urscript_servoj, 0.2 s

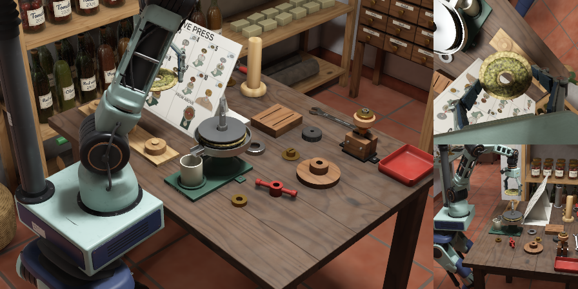R joints 37 27 85 112 -29 67 7, 373 215 199, 1 2 -100, -79 62 0, 122. Torso joints 304. Base. Camera -675 -991 1059, 61 57 -56, 68 -73 0
servoj([0.6386, 0.4695, 1.4822, 1.9480, -0.5069, 1.1737, 0.1249])
rq_move(30)
set_torso([0.304])
set_base([0.000, 0.000, 0.0000])

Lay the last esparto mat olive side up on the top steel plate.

servoj([0.9427, 0.4463, 1.6461, 1.9691, -0.4683, 1.2345, 0.0083])
rq_move(50)
